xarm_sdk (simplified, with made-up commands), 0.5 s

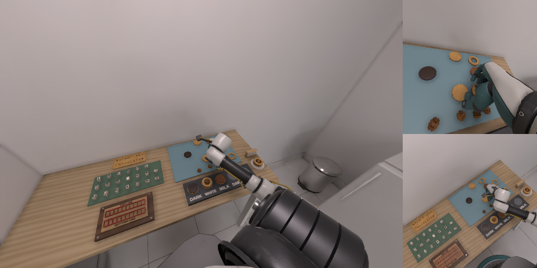R 443 -439 63, 18 17 -97, 67 -75 -1, 17, tips 17 24 106, 17 70 108, 6 43 74, -10 41 65, -22 40 59. Base. Camera 61 -60 661, 58 -49 -65, -64 -77 0
arm.set_servo_cartesian([443.0, -439.4, 62.5, -179.6, -14.1, 41.6])
arm.set_gripper_position(155)
arm.move_thumb(16.8, 24.0, 106.1)
arm.move_index(16.8, 69.8, 107.9)
arm.move_middle(6.4, 43.2, 73.9)
arm.move_ring(-10.4, 41.1, 64.8)
arm.move_little(-21.8, 40.0, 58.6)
base.move(0.0, 0.0, 0.0)

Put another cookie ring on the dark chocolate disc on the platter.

arm.set_servo_cartesian([527.2, -522.5, 60.4, -180.1, -13.8, 29.6])
arm.set_gripper_position(152)
arm.move_index(16.6, 69.8, 107.8)
arm.move_middle(6.4, 43.4, 73.6)
arm.move_ring(-10.4, 40.1, 65.8)
arm.move_little(-20.8, 39.0, 59.6)
